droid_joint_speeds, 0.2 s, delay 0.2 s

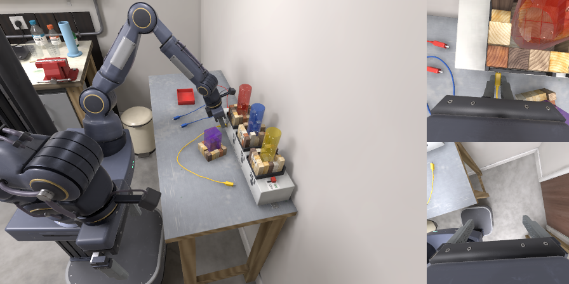R joints -9 -15 -17 103 -23 81 -8, 313 -370 294, 14 0 -99, 0 -100 0, 110. L joints 5 34 0 101 -46 30 42, 543 268 53, 33 7 -94, 21 -98 0, 12. Torso joints 508. Base. Camera 452 -573 754, 5 72 -70, 100 -3 4

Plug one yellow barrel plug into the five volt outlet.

[0.00, 0.00, 0.00, 0.00, 0.00, 0.00, 0.00, 0.00, 0.01, 0.00, 0.00, -0.01, 0.00, 0.00, -0.01, 1.00, 0.000, 0.000, 0.000, 0.00]
